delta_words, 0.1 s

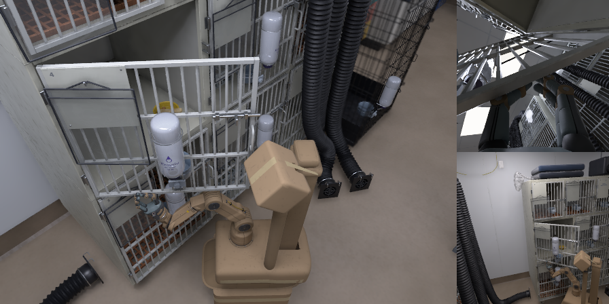R -315 1029 745, -36 -93 -9, -89 37 -26, 0, tips 0 -8 122, 10 7 123, -10 7 123. Camera 1973, 0 73 69, 100 0 0

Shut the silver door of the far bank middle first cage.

R right 2 down 1 away 25 tipaway 1 cw 3 tipright 2 close 1t500500500i500500500m500500500
